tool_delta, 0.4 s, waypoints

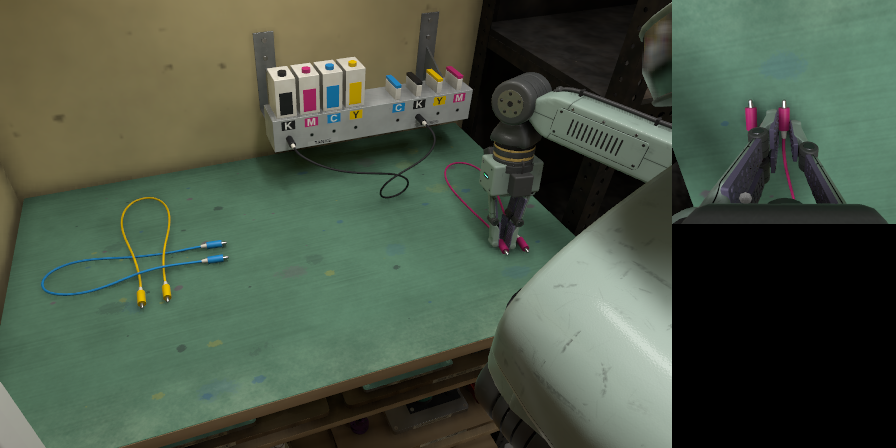R 291 608 709, 3 99 -16, -99 0 -17, 12. Base. Camera 628, 0 63 77, 100 0 0

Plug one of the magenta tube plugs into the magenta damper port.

R500498436500471545488 B500500500
